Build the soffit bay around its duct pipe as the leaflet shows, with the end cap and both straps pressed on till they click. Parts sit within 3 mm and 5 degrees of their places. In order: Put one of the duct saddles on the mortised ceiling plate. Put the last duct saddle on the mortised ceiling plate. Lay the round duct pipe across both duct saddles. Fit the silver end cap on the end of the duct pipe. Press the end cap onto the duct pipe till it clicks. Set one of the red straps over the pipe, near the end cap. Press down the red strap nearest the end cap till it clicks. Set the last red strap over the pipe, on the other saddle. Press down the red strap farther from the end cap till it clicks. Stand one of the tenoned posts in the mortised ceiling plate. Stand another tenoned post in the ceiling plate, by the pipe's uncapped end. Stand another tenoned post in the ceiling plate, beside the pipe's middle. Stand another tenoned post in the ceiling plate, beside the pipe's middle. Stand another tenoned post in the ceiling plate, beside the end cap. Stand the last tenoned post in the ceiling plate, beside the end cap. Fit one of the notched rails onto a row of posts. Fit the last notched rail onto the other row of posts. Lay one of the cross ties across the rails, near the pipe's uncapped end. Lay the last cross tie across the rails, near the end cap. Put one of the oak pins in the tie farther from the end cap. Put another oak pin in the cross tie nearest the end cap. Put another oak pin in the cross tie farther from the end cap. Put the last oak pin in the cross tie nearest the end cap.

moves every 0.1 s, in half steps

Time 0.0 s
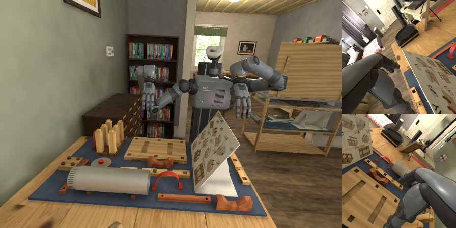C520 R472578495500600501500501400096t517487622i529606624m506607625r482607621e469603565 L583564444501600499500501600096t517513622i529394623m506393625r482393621e663535505

hold
R506504499496500500500 L507504501498502501500
R517512499491500499500 L519510505494504502500
R534524498482498499500 L540520507491506504500
R551536498473496498500 L560528509485510504500
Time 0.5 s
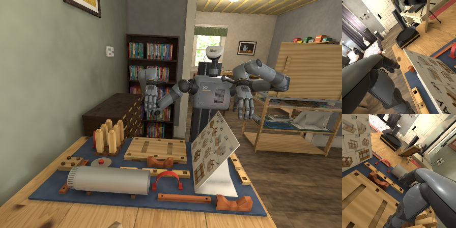C520 R477582494501600491501491400096t517487622i529606623m506607625r482607621e473608567 L589567445499600494503506600096t517513622i529394623m506393625r482393621e669537507

R566550496466496497500 L577538512481514506500
R578558495460496498500 L590544516477516508500
R583562495455496497500 L592546517477516508500
R581560496455496497500e649552619 L590544516477516508500
R569554494461496500500e579490664 L581542515482514508500
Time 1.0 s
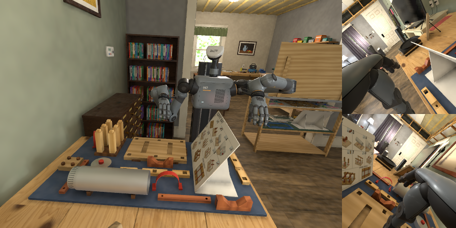C520 R498597491503589455504455411096t517487622i529606623m506607625r482607621e505627589 L612579448490596474517527595096t517513622i529394623m506393625r482393621e695543527

R557546495467496499500e484424685 L566536513483512507500
R551544498470496496500e459406653 L555530511485510504500
R551546498472496495500e513446595 L554530509486510504500
R556548493470496496500e554478560 L573540508483512507500
R559546490468496496500e528472545 L592548511480514509500
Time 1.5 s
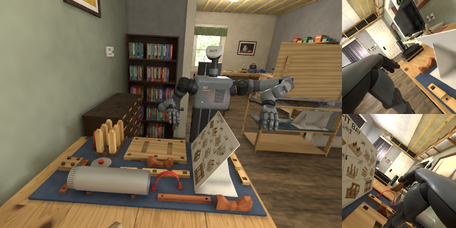C520 R512608489506573432505431427096t517487622i529606623m506607625r482607621e509613622 L629588451482590461525543587096t517513622i529394623m506393625r482393621e706542550

R545538494475498498500 L596550515475516508500
R525528498484498498500 L590548516475516508500
R510516498 L575542511479514507500
R502508499 L562534508483512505500
L558532508487510506500
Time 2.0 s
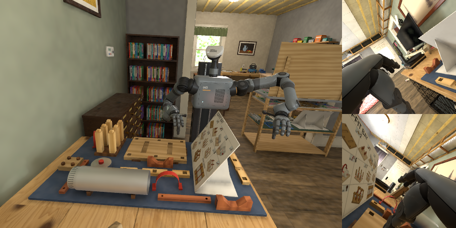C520 R518613488508565425506424435096t517487622i529606623m506607625r482607621e499605626 L650599454471580447533560573096t517513622i529394623m506393625r482393621e708537566

L570538511485512506500
L582546513479514507500
L584546512477514508500
L578544510479514507500
L560534509485512504500
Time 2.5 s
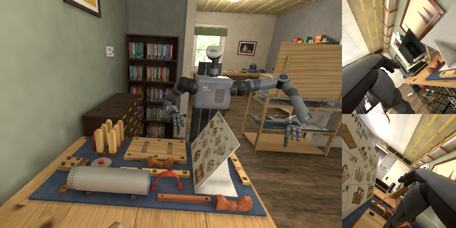C520 R518613488508565425506424435096t517487622i529606623m506607625r482607621e498604626 L671610457459568439538574556096t517513622i529394623m506393625r482393621e709541565

L540522507491508504500e501514482
Re502502499 L521510504494504502500
L506502499
hold
hold
hold
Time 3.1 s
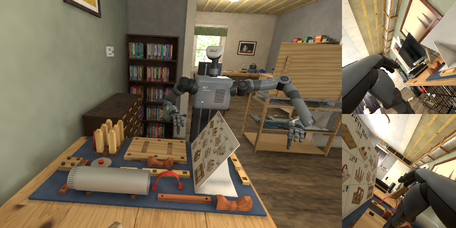C520 R518612488508565425506424435096t517487622i529606623m506607625r482607621e498605626 L674612458456565437538576552096t517513622i529394623m506393625r482393621e709543563

B505500500
B516500500
B523500500
B520500500
hold
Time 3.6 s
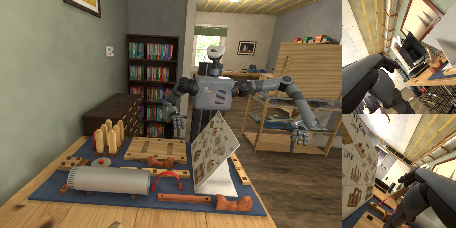C520 R518613480508566425506425435096t517487622i529606623m506607625r482607621e498605619 L674612450457565438538576553096t517513622i529394623m506393625r482393621e709543555

hold
hold
hold
hold
R500502496
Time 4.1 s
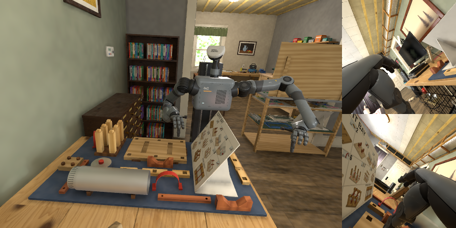C520 R518613480508565425506424435096t517487622i529606623m506607625r482607621e498605618 L674612450457565437538576553096t517513622i529394623m506393625r482393621e709543555

hold
hold
hold
hold
hold
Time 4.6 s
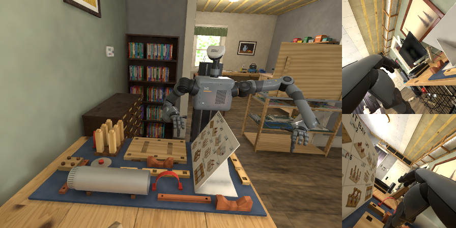C520 R518613480508565425506424435096t517487622i529606623m506607625r482607621e499605618 L674612450457565437538576553096t517513622i529394623m506393625r482393621e709543555

L495496498502500504500
L487490490503498512500
L477482482505496522500
L467472475507496532500
L461462469509496542500
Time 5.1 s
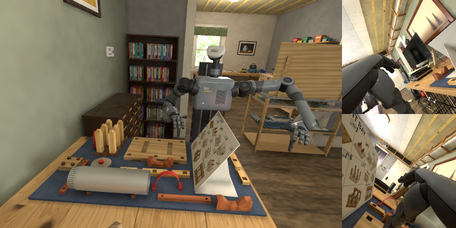C520 R518613480508565425506424435096t517487622i529606623m506607625r482607621e499605618 L669608447448560439525579556096t517513622i529394623m506393625r482393621e709544553

L454454463512494554500
L449444457514494564500
L443436453518496573500
L446426449520498583500
L450422450522498591500
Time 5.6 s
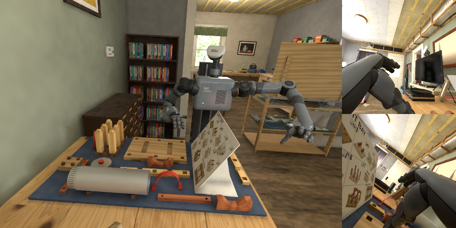C520 R518613480508565425506424435096t517487622i529606623m506607625r482607621e499605618 L655591435422528443475569568096t517513622i529394623m506393625r482393621e708550545

L457416447526500600500
L467416444529506612500
L477418442531510622500
L490424441532512630500
L503438442533514638500
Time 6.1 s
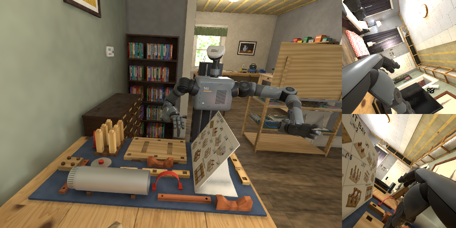C520 R518613480508565425506424435096t517487622i529606623m506607625r482607621e499605618 L647566420427457447442497582096t517513622i529394623m506393625r482393621e705560535

L515456444532514645500e478538459
L522476445531516648500e476536460
L521496447527516649500e476536465
L518518451527514649500e476536469
L511536454527512648500e475534472
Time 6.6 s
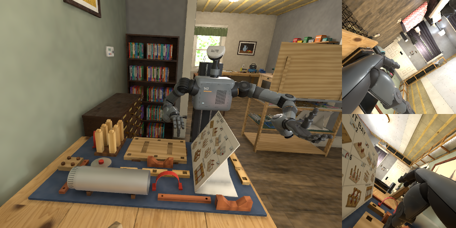C520 R518612480508565425506424435096t517487622i529606623m506607625r482607621e499605618 L655560405512426434514435575096t517513622i529394623m506393625r482393621e699570525

L499550461527508648500e473536472
L484560468526504646500e472536475
L469564474526502641500e473532477
L455566482525500635500e474528481
L443564490528496630500e472528481
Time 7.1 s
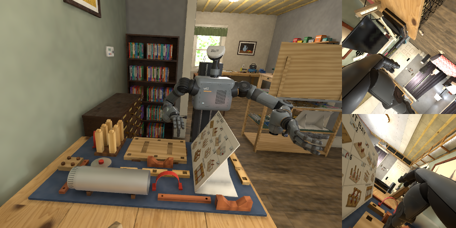C520 R518613480508565425506424435096t517487622i529606623m506607625r482607621e499605618 L651579396563504423577489563096t517513622i529394623m506393625r482393621e691579518

L435556495529494623500e473526483
L428548500528492616500e474524485
L427538503529490607500e477520486
L429530507529490598500e477520488
L430520510529492588500e479520492
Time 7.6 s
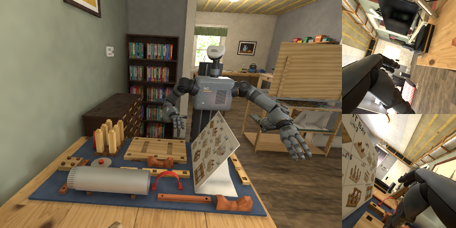C520 R518613480508565425506424435096t517487622i529606623m506607625r482607621e499605618 L631594396524575438551545574096t517513622i529394623m506393625r482393621e685585514

L435514511530492579500e480518493
L441508510527492569500e482514493
L450506511523492558500e487512495
L460502508520494546500e489510496
L468500507518496536500e489508496
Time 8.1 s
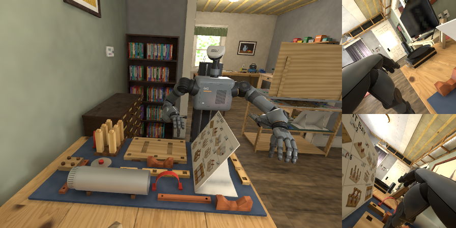C520 R518613480508565425506424435096t517487622i529606623m506607625r482607621e499605618 L615597400477588458516546587096t517513622i529394623m506393625r482393621e680589513

L478498505511496526500e493506499
L486498504506498513500
L494500502502500506500
hold
hold
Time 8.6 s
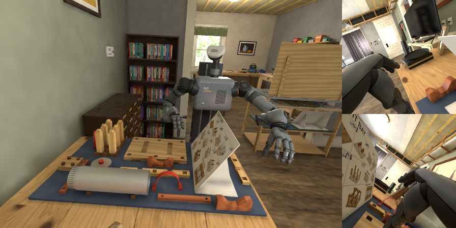C520 R518613480508565425506424435096t517487622i529606623m506607625r482607621e499605618 L611597401466586463508542590096t517513622i529394623m506393625r482393621e679590512

hold
L491510495502498499500t500496501i500504501m500505500r500505500
L481520486504498500500t500490502i499510501m500511500r501511500
L467536475507496501500t500490501i499511501m500512500r501512500
L457548466509494501500t500488500i499512500m500512500r501512500
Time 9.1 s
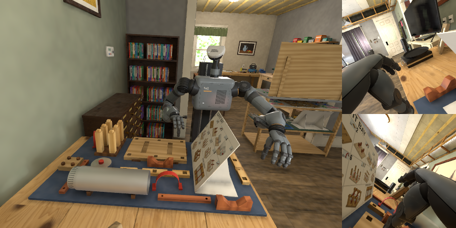C520 R518612480508565425506424435096t517487622i529606623m506607625r482607621e499605618 L608601398466587465507540592084t517504624i528404625m506403625r483403621e674591510

L448560459511492500500t500489500i499512500m500512500r501512500
L442564455512492502500t500488500i499511500m500512500r501512500
L439568454512490502500t500487500i499511500m500512500r501511500
L441566454512490502500i500503500m500501500r500504500
L445562458512492502500t499500500i500501500m500501500r500501500
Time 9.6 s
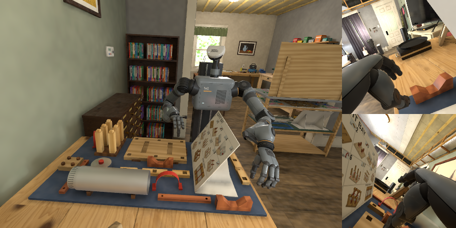C520 R518613480508565425506424435096t517487622i529606623m506607625r482607621e499605618 L593618386467590473499529596050t517486624i527420625m506419625r484420621e653592501

L451554462510492502500t500498500i500502500m500503500r500502500
L465540474507494501500t500492499i499507499m500505499
L478526484503496501500t500499500i500502500m500502500
L492512491t500495500i500503500m500502500
L498504496500498500500t500503500i500498500m500500501
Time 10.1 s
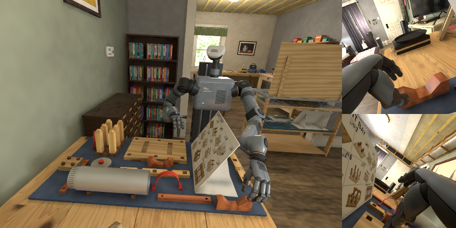C520 R518613480508565425506424435096t517487622i529606623m506607625r482607621e499605618 L584628379467591477495523597044t517483623i526423625m506422624r485421621e636588497

Lt500502500i500499500
hold
hold
L503510503499500498500
L504520505
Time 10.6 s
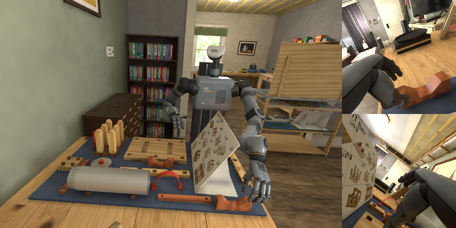C520 R518613480508565425506424435096t517487622i529606623m506607625r482607621e499605618 L585629380468592476494523597046t517484623i526422625m506422625r485422621e636588497

L503528503499498498500
L503532501
L503530501
L503524501
hold
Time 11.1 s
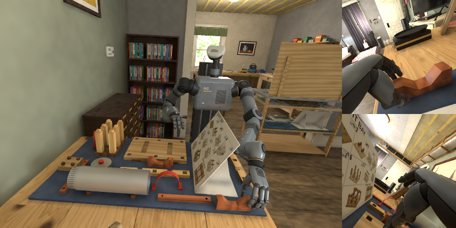C520 R518613480508565425506424435096t517487622i529606623m506607625r482607621e499605618 L585637380469592476494523597046t517484623i526422625m506422625r485422621e634590498

L500504500
hold
hold
Lt500497500i500503500m500504499r500503500
Lt500492500i499508500m500509499r501509500
Lt500488500i499512500m500513500r501512500
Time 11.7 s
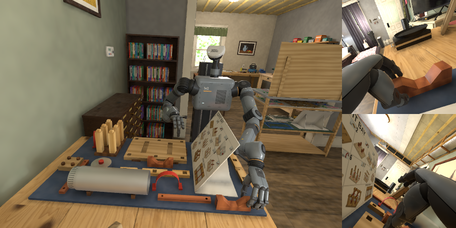C520 R518613480508565425506424435096t517487622i529606623m506607625r482607621e499605618 L585637380469592476494523597039t517482623i526426625m506426624r485425621e633590498

Lt500489500i499512500m500512500r501512500
Lt500491500i500505500m500505500r500506500
Lt501495499i500502499m500501499r500504500
Lt502483495i499508497m500503498
Lt503473490i499515495m500508496
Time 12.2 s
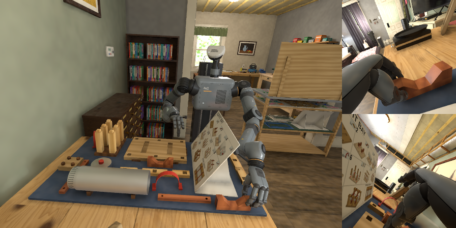C520 R518613480508565425506424435096t517487622i529606623m506607625r482607621e499605618 L585637380469592476494523597027t517475624i525432625m506432625r486437621e633590498

L500498500t503471489i499517494m500509496
L500484500t503471489i498519494m500512496r500502500
L506468499
L522446499r500502500e541490493
L537428499e558484493
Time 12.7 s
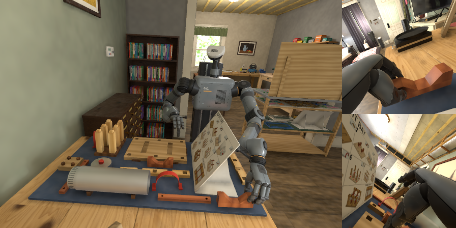C520 R518613480508565425506424435096t517487622i529606623m506607625r482607621e499605618 L587630380469592476494524597025t515474623i525433625m506432625r486439621e638589498

L545414498
L549408496t506471489
L549408498
L551408498
L551408498
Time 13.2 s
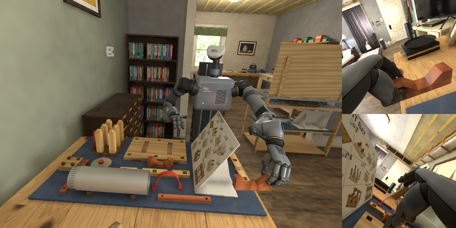C520 R518613480508565425506424435096t517487622i529606623m506607625r482607621e499605618 L600607379469592475493524597024t516474623i525433625m506432625r486440621e651583496

L549406498
L546406502
L542404506e531456495
L534402514
L526402524
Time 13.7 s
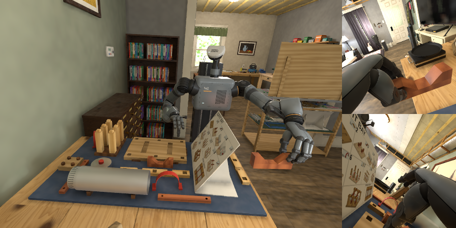C520 R518613480508565425506424435096t517487622i529606623m506607625r482607621e499605618 L612581381469592475493524597024t516474623i525433625m506432625r486440621e660572495

L508408538
L488410549500502500500
L470424561
L457438567
L446452571
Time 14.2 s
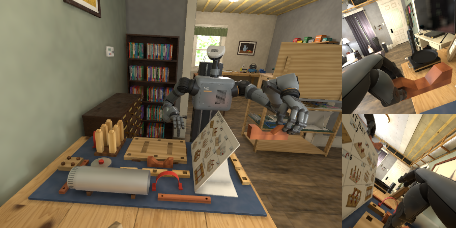C520 R518613480508565425506424435096t517487622i529606623m506607625r482607621e499605618 L608559395469592475494524597024t516474623i525433625m506432625r486440621e665568496

L439460572e502492499
L437468571
L438472568
L441480565
L446488561
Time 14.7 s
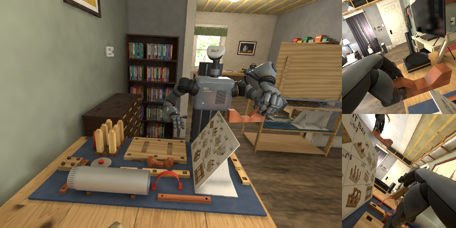C520 R518613480508565425506424435096t517487622i529606623m506607625r482607621e499605618 L591551413469592475494524597024t516473623i525433625m506432625r486440621e663566495

L460500543
L477508527
L488510514
hold
hold
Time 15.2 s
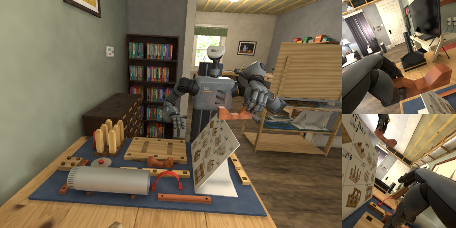C520 R518613480508565425506424435096t517487622i529606623m506607625r482607621e499605618 L585552420469592476494524597024t516473623i525433625m506432625r486440621e662568495

hold
R500496500e497494499 L500494500
R500486500e497484499 L500486500e503482501
R500474500e497472499 L500472500e503470501
R501460502e504466500 L501460502e500460500
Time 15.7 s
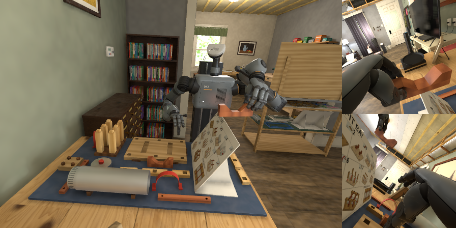C520 R518608480508565425506424435096t517487622i529606623m506607625r482607621e499602618 L585548420469592476494524597024t516473623i525433625m506432625r486440621e662564495

R501450502e526474500 L501450502e497454499
R500450500e529476501 L502450499e497454499
R500456500e513466499 L502456499e497458499
R500460500e500460500 L500460500e500460500
R500460500e502462499 L498460501e500460500
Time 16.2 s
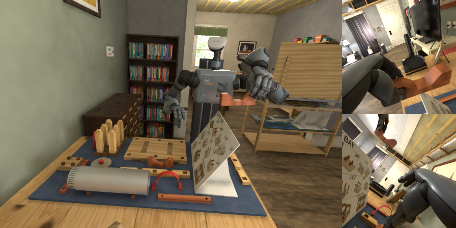C520 R518596480508565425506424435096t517487622i529606623m506607625r482607621e503593618 L585535420469592476494524597024t516473623i525433625m506432625r486440621e662553494

R500458500e504464498 L500458500t506471490e500460500
R500462500e496458500 L501462502e500462500
R502460499e497458499 L501460502e500460500
R500460500e500458500 L500458500e500458500
R500458500e500458500 L500456500e500456500
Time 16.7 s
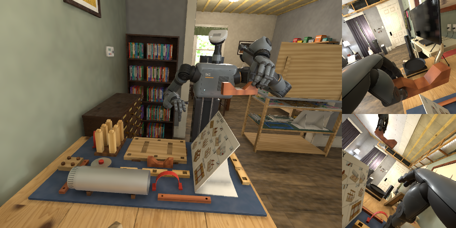C520 R518585480508565425506424435096t517487622i529606623m506607625r482607621e503583618 L585524420469592476494524597024t518474623i525433625m506433625r486440621e662542494

R500460500e496456500 L500460500e500458500
R500462500e485450500 L500464500e500462500
R500474500e467442499 L500472500t504472490e503468501
R500488500e474464500
Re491490499
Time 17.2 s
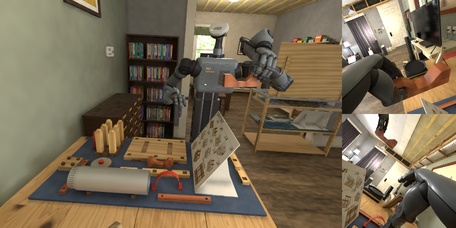C520 R518578480508566425506424435096t517487622i529606623m506607625r482607621e498570618 L585518420469592476494524597024t518474623i525433625m506433624r486440621e662533495

hold
hold
hold
hold
B498500497
B494500491
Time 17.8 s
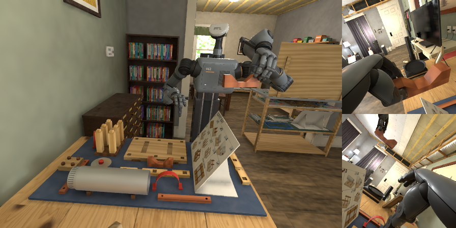C520 R518578480508565425506424435096t517487622i529606623m506607625r482607621e499570618 L585518420469592476494524597024t518474623i525433625m506433625r486440621e662533495

B490500482
B485500473
R498498505 L498496505 B480501465
B475501457
L497496503 B471501451
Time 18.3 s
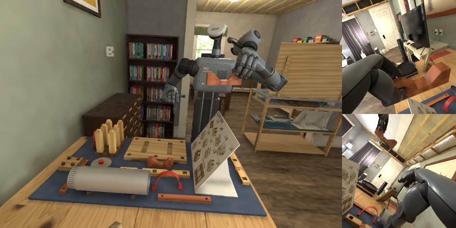C520 R507578497500566424499424434096t517487622i529606623m506607625r482607621e503570636 L568518430466592479505524597024t518474623i525433625m506433624r486440621e652533496

Lt503472490i499517494 B467502446
L500498504 B464502440
R500498504 B461502435
B458503431
L501498502 B455503425
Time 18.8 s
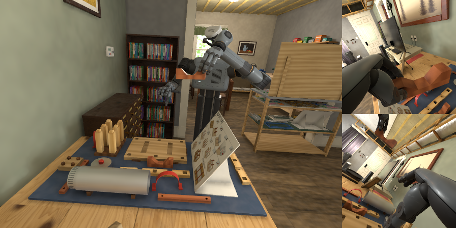C520 R491578537482565426484424437096t517487622i529606623m506607625r482607621e518569674 L534518457462592488527524593024t517474623i525433624m506433625r486440621e632533502

B453504422
B452504420
B450504418
R501500502 B450504419
B449504417
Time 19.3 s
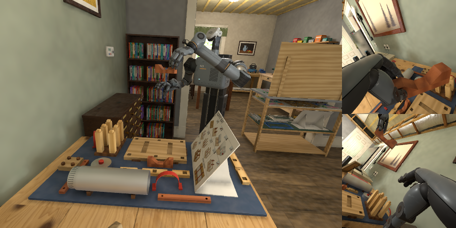C520 R485578593461565435465424445096t517487622i529606623m506607625r482607621e551569716 L502518504460592499554524581024t517474623i525433624m506433625r486440621e609533517

B450504417
R502498499 B451504419
B452504421
B453504424
B455504427
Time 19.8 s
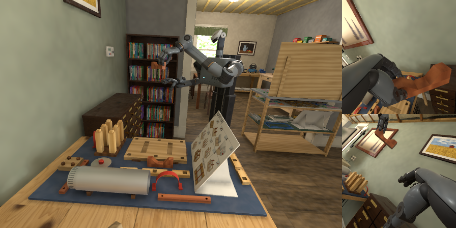C520 R496578648443565450450424458096t517487622i529606623m506607625r482607621e596569745 L485518558462592511576524561024t517474623i525433624m506433625r486440621e591533539

B459503432
B462503438
B465503443
L500500496 B468502448
R499500498 B472502456
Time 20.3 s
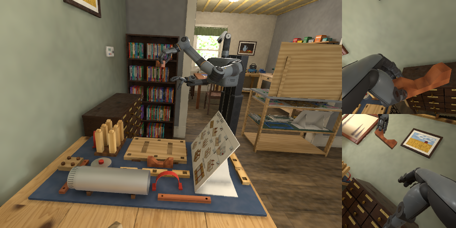C520 R516578687433565465442424471096t517487622i529606623m506607625r482607621e636569758 L484517602466592520588524541024t517474623i525433624m506433625r486440621e582533558

B476502463
R498500496 B481501469
L498502496 B486501478
L498502494 B490501484
R498502496 L498502494 B495501490
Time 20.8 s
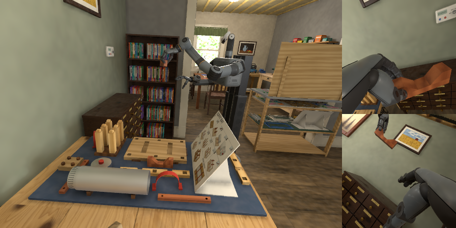C520 R528578703430565472439424477096t517487622i529606623m506607625r482607621e655570759 L488517621468592523592524532024t517474623i525433624m506433625r486440621e581533568

B501501496
R497500499 B509501498
B518501497
B526501495
B534500492
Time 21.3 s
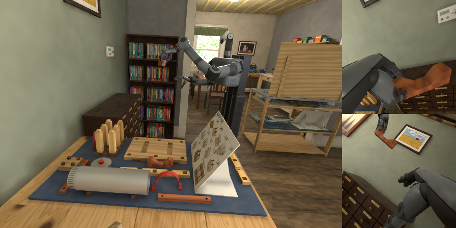C520 R522578700430565471439424476096t517487622i529606623m506607625r482607621e648571756 L483517618468592523591524533024t517474623i525433624m506433625r486440621e576533565

B541500491
B548500492
L497500499 B554500493
B559499493
B564499493
